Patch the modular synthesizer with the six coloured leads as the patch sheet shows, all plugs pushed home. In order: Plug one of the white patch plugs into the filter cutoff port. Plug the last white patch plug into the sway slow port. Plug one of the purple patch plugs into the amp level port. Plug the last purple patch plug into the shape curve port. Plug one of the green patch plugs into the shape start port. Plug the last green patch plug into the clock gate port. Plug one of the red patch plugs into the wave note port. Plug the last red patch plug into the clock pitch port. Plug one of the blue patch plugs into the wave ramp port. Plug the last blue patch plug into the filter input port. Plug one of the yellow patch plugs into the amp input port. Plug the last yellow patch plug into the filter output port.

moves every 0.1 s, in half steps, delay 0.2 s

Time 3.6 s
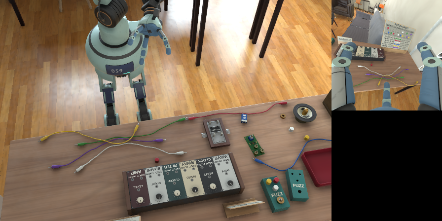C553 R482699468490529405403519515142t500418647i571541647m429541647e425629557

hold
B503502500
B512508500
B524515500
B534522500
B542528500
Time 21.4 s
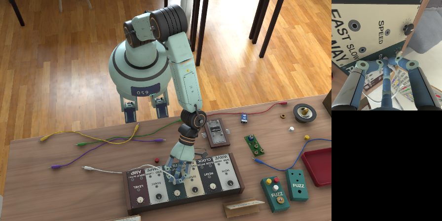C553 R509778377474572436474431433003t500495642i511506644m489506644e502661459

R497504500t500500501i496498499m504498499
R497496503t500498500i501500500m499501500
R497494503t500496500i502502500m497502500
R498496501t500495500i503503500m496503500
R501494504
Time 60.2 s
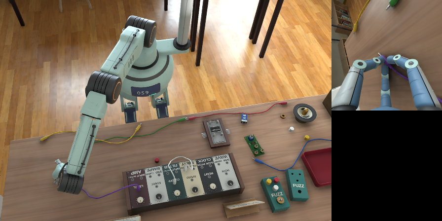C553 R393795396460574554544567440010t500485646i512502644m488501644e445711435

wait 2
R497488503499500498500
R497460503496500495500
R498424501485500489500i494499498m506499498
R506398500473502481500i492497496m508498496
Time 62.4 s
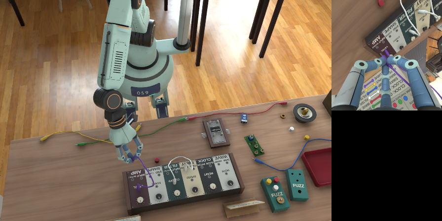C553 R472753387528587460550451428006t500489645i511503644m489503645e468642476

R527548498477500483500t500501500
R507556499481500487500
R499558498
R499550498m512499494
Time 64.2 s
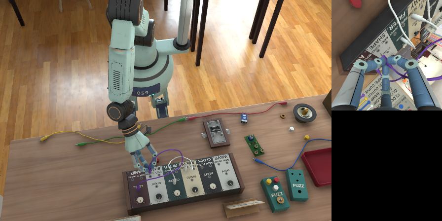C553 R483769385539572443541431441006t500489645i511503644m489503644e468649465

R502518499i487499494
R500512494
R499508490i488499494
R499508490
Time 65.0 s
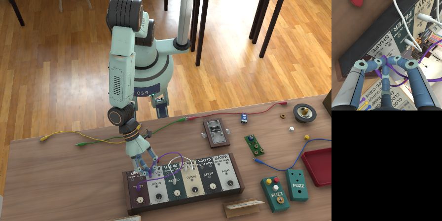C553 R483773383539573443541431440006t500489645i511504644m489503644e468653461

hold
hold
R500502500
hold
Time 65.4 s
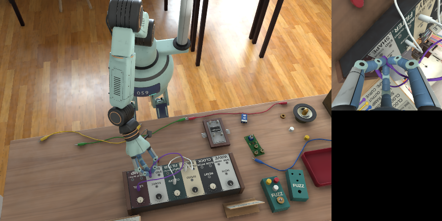C553 R483774384539573443541431440006t500490645i511504644m489504644e468653461

R500504500t500501500i485495492m515496492
R500508500t500503499i482494490m517495490
R500514500i482494489m518494489
R500518500i482494489
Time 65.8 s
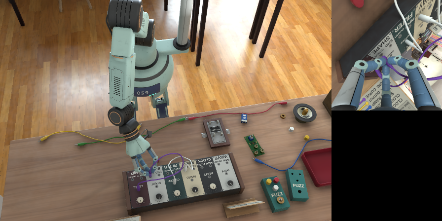C553 R483774384539573443541431440006t500490645i511504644m489504644e468653461

R500520500i483495490
R500522500m517495490
R500524500
R500520500m516495491
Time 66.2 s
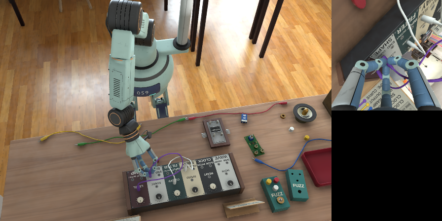C553 R483776384539572443541431441004t500492644i511504644m489504644e468654459

Rt500505497i487493494m512493494
hold
Ri487492493
Ri488495494m512495494
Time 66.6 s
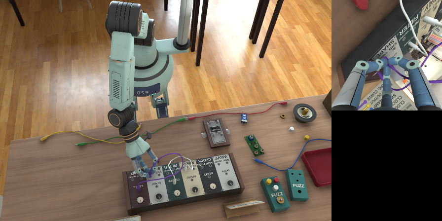C553 R483777384539572442541430441004t500494643i511507644m490506644e467655458

R503506497t500501499i494498497m506497497
R503500497t500499500i500501500m499500500
R503496497t500498500i502501500m498501500
Rt500496500i503503500m497503500
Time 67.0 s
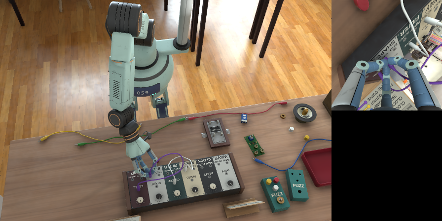C553 R483778384539572443541431441002t500495642i511504644m490504644e467656458

R500496500t500491502i506505501m495505501
R495492504t500489503i507507502m493507502
R490482513t500491503i504504502m494506502
R484472524t500494502m498502502
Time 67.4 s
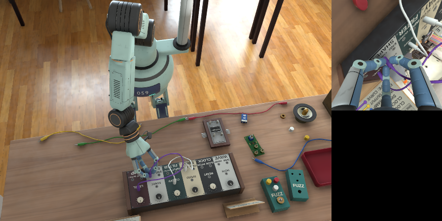C553 R483777384539573443541431440014t500488643i515508644m485507644e468655459

R481462527i500500501
R481456527t500498501
R486466520
R493484511
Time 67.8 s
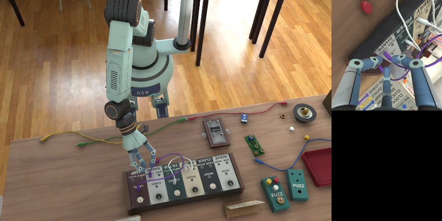C553 R480770389539573443541431440025t500480646i518511646m482511647e467650464

hold
hold
R500498500
R493480504
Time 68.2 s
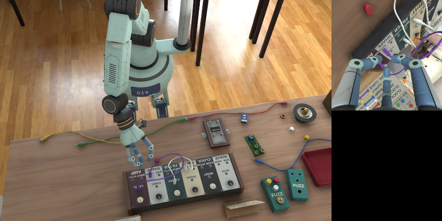C553 R478767391539573443541431440025t500479647i518510646m482511647e467646469

R487460509502500499500
R487450516508504491500
R490450522515510484500
R496464529525518476500
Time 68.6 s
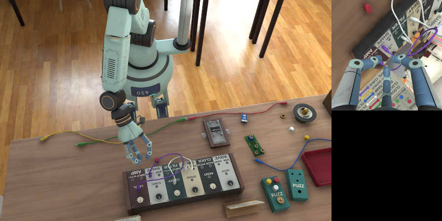C553 R477761393539573444540431439025t500479647i518510646m482511647e466644472

R504476539533522471500
R515482548538524470500
R527486556539524472500
R536488561540524473500
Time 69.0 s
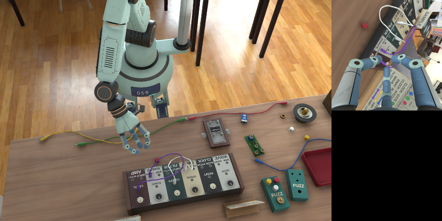C553 R477754400546575453518440422025t500479647i518510646m482511647e467639480

R539490564542524475500
R540492566543524476500
R539494564543524479500
R538498563544526481500
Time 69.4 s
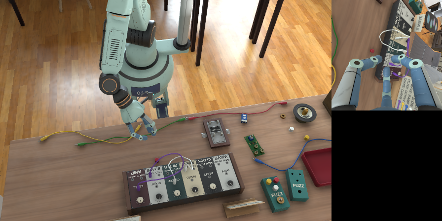C553 R485751414554578467493465407025t500479647i518510646m482511647e469636487

R535502562544526484500
R533504564546524487500
R533508566546524489500
R534512571548524491500
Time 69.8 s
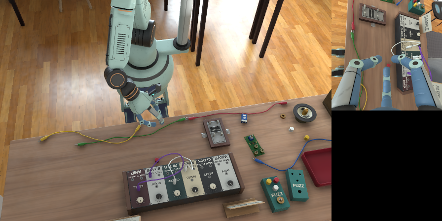C553 R493751429559579481471499404025t500479647i518510646m482511647e471634492

R532514568547524494500
R532516562549524495500
R530520553548526498500
R525522542548524501500
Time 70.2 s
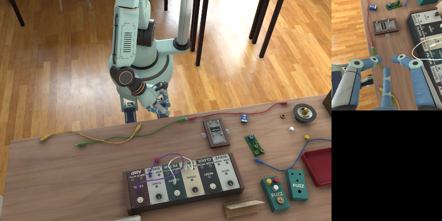C553 R500754444562578498455534417025t500479647i518510646m482510647e472633494

R522524529548524504500
R520530514546524505500
R518540508546522508500
R516554507539518509500
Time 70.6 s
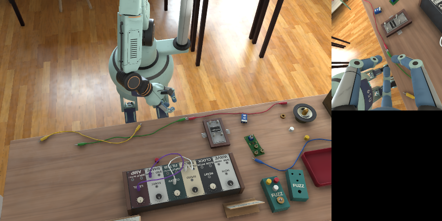C553 R506759453562577514441558444025t500479647i518510646m482510647e473635488

R516568507529514507500
R515580505517508504500
R511584504
R504572502
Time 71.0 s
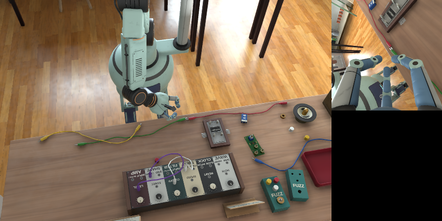C553 R510772455561574527433567468025t500479647i518510646m482511647e474643473

R501554502
R501528502
R500508500
hold
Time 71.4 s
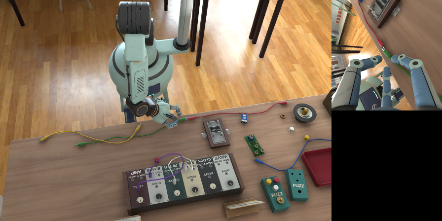C553 R511786455561574528432567469025t500479647i518510646m482511647e475655459

hold
R516516507500504500500
R530532514500506500500
R529534512
R519524507
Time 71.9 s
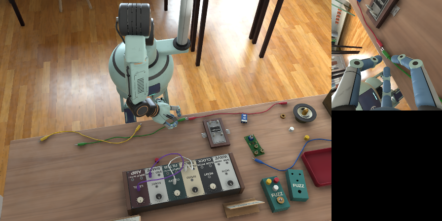C553 R512788456561574527432567470025t500479647i518510646m482511647e476656457

R511518507
R507514505
R504508502
Ri501502501m499502501
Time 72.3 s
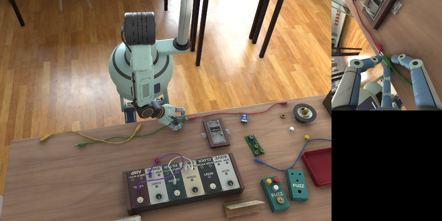C553 R517793458562574526432567471025t500479647i518510646m482510646e479661453

Ri501503501m498503501
Ri502504502m498504502
R503504500t500505500i497501501m503501501
R503508500
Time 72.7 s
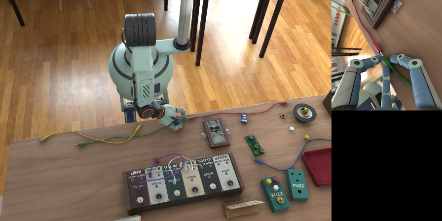C553 R517794458562574526432567471023t500479647i517508645m483508646e479662453

R503512500t500505500i497500501m504500501
R501514502t500505500i497501501m503501501
R501514502t500505500i497502502m503502502
R503512500t500501499i500505501m500505501
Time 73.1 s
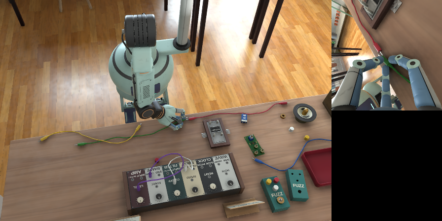C553 R517795458562574526432567471014t500484647i514504645m486504645e480662452

R504512502t500504497i497504499m504503499
Rt500506496i495503498m505503498
hold
Rt500506498
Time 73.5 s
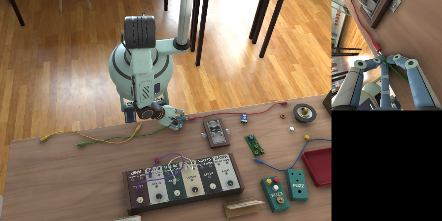C553 R517796458562574526432567471011t500484647i513501644m488501644e479663452

R503510500i495503500
hold
hold
hold
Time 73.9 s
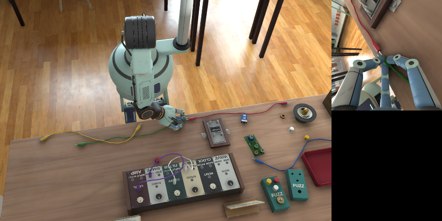C553 R517796458562574526432567471010t500485646i512501644m488501644e479663451

R504486502500500503500
R504458502498498507500
R503428500492488518500t500504498m506500498
R502406496487480527500i494499497m507499497
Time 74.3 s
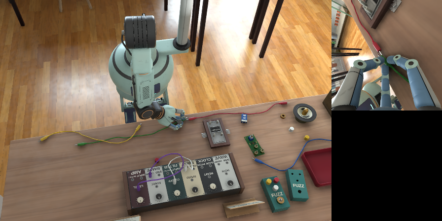C553 R517794458562574526431567471009t500487645i512503645m488504644e480662453

R499392483482476531500t500503499i493498497m508498497
R493386464479474534500t500503499i492497496m509497496
R489390444479474534500
R483398428478474532500i491497496
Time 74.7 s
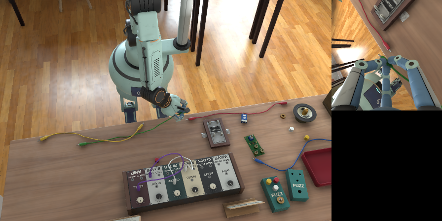C553 R517776456544586525425550456007t500491644i512505645m488504645e483642476

R478424416475474532500
R476448405470472533500
R474474396468472533500
R473494392466472531500m509498496
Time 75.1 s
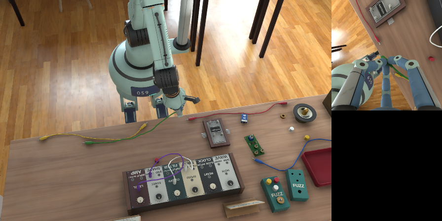C553 R513755442517597514427522436006t500492644i512504645m489504645e482634492

R469502384465472530500i492498496
R467506381462472527500
R467506381461472525500
R468506385461472523500
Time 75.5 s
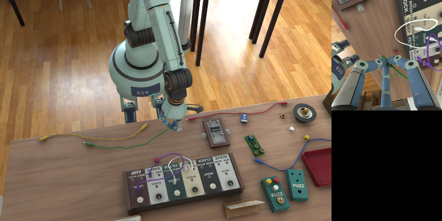C553 R506751418493599491441489420006t500492644i511504645m489504645e484636488

R467512381462472520500
R466518387465476517500
R470524407466478513500i491498496
R477530436469480510500
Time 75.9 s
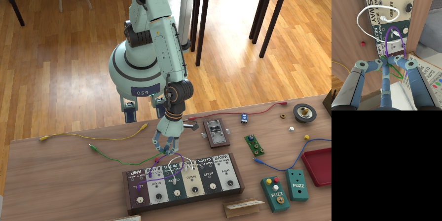C553 R498751391482590461462457418006t500492644i511504645m489504645e487641479

R486534468475484508500
R495538491481486506500
R498542501485490505500
R498548501487492503500t500503499i491497496m510497496
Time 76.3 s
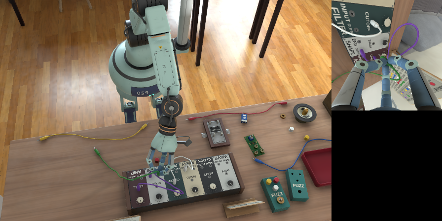C553 R493756375482578440478437425006t500492644i511504645m489504645e487646471

R500548500
R501542502
R500524500t500504498i490497495
R498508501
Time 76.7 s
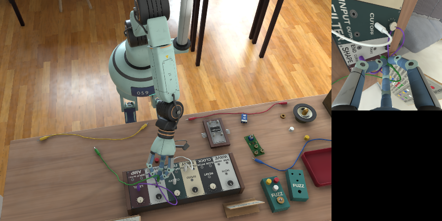C553 R493766375484572432484431430005t500492644i512504645m489504645e489650466

hold
Rt500503499m510496495
hold
hold
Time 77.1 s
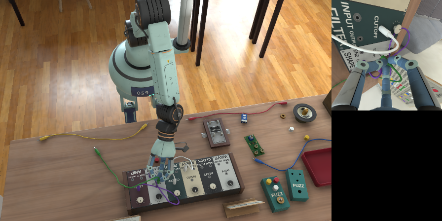C553 R493769375484572432484430430004t500493644i512504645m489504645e489652464

R496506501493500501500i489496495
R496512501486500502500
R496514501484500503500
R498514501484500503500m511496495
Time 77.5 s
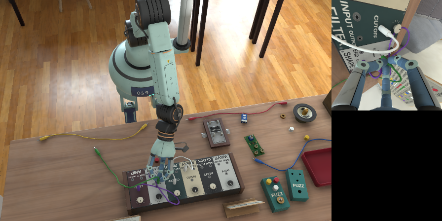C553 R493769375484570431484429432004t500493644i512504645m489504645e489652464

R497512500490500501500
R495510497
R492506494t500504498
R492508491
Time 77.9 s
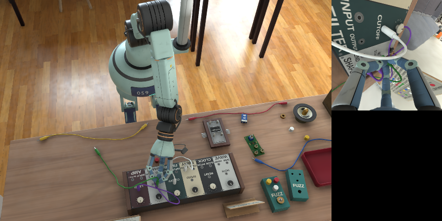C553 R492772375483563424485422439004t500493644i512504646m489504646e491656460

R496510495
R499510498t500500501i493498497m507497497
R500512500t500499501
R500512500i492496496m508496496
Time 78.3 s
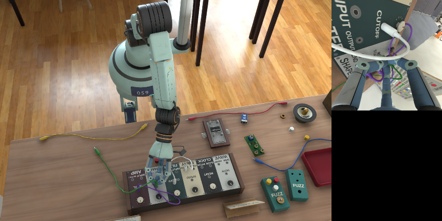C553 R491773374483562424485422440003t500495643i511505646m489505646e490657459

Rt500501499i491495495m509495495
Ri492496496
Rt500502499i491496496m509495495
Rt500503499i490496495m510495495
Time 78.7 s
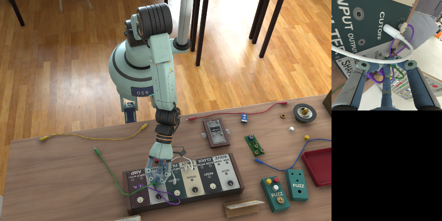C553 R491774374483562424485422439002t500494644i510504645m490505646e491657459

hold
hold
R500496500i489496494m511495494
R500490500
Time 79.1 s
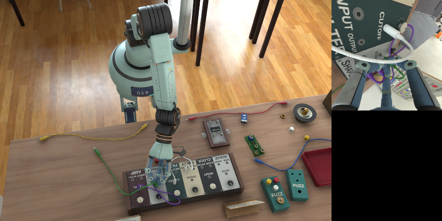C553 R491774374483562424485422440002t500495644i510504646m490505646e491657459

R500486500
R500488500
R500492500
hold
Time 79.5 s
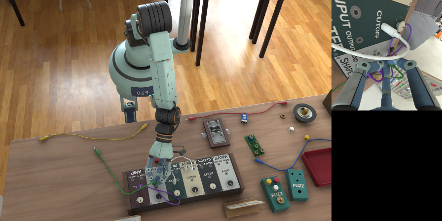C553 R491772374483563424485422439001t500495644i510504646m491504646e490656460

hold
hold
hold
hold
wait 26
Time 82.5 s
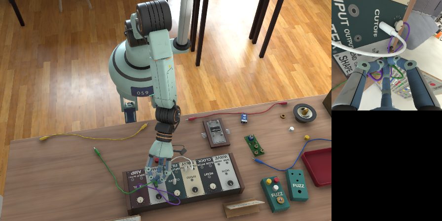C553 R491771374483563424485422439001t500495644i510504646m490504646e490655460

hold
hold
R503506503
R504510505
R503508503
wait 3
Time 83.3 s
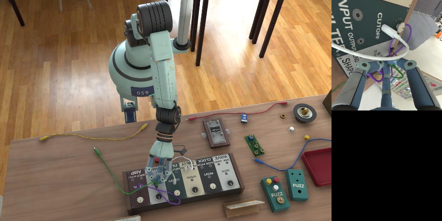C553 R492773374483563424485422439001t500495644i510504646m490504646e491656460

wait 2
R499506498
R497510497
R496510495
R496508495
R499506498
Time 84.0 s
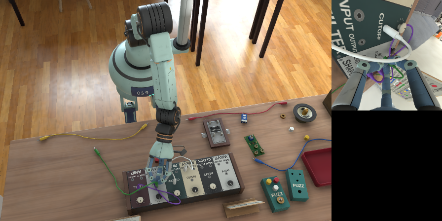C553 R491774374483563424485422439001t500495644i510504646m490504646e491657459

R500506500
hold
hold
hold
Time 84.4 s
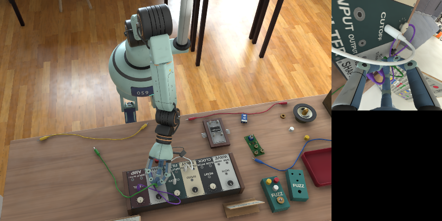C553 R491775374483563424485422439001t500495644i510504646m490504646e491658458

R501504502
R503506503
R501508504
R500510503
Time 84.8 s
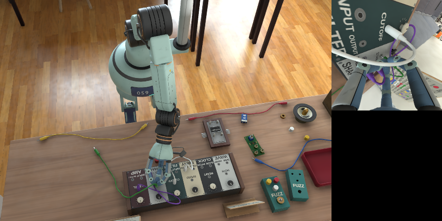C553 R491775374483562424485422440001t500495644i510504646m490505646e491658458

R498510501
R500510500
hold
Rm510494494
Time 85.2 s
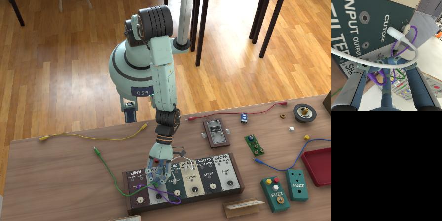C553 R491776374483562424485422440001t500495644i510504646m491505646e491659457

hold
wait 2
R498504501504500499500
R498506501509500498500
R497508500510500497500
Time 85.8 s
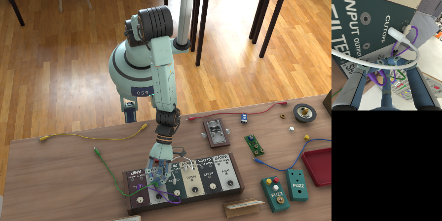C553 R491776374483562424485422439001t500495644i510504646m491505646e491659457

R497510500509500498500
hold
hold
Rt500503499
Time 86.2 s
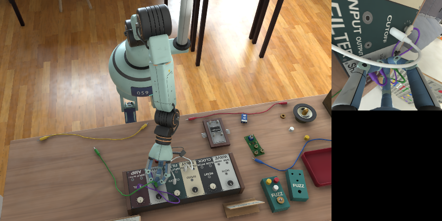C553 R491777375484567427484426435001t500495644i511504646m491505646e490658458

hold
R502504499502500499500
hold
hold
R499504498m511494494
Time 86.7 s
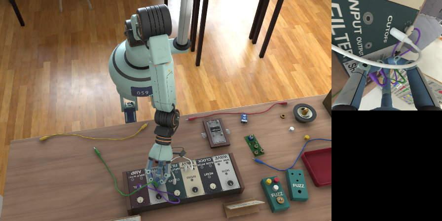C553 R491777375484567428484426435001t500496644i511504646m491505646e490658458

hold
hold
hold
hold
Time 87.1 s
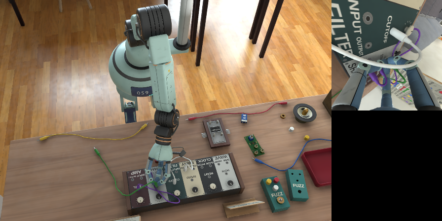C553 R491777375484567428483426435001t500496644i511504646m491505646e490658458

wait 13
R499502498
R500498497t500500499i491497495m508496495
R501488492506500500500t500494501i498501498m501500498
R501478486507502502500t500488503i504505501m495504501
R500472484506502500500t500488503i505506502m493506502
R500474484507502499500i506507502m493507502
